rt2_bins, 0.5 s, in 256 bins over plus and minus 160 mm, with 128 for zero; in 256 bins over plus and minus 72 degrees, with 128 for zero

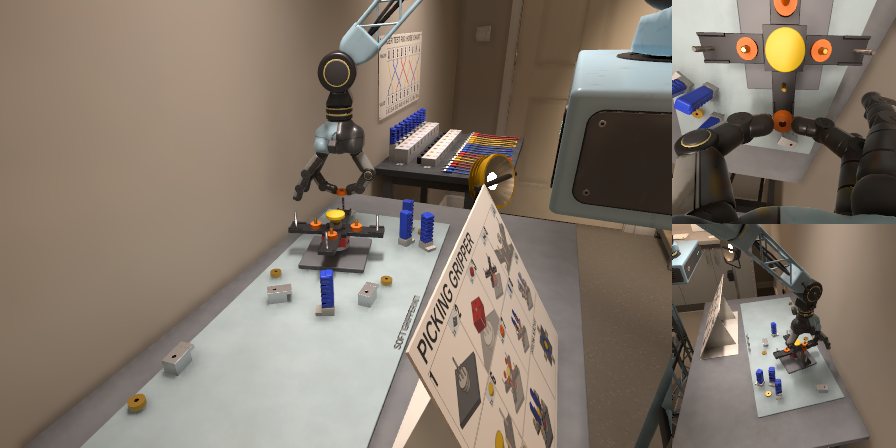R 622 -315 143, 1 0 -100, 97 26 1, 19, tips 0 -24 158, 30 101 173, 0 18 160, -30 100 174. Camera 173 515 505, 44 -79 -43, -88 -47 -4

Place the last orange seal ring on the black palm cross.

0 122 146 124 128 128 102 248 128 128 128 128 128 128 128 128 128 128 128 128
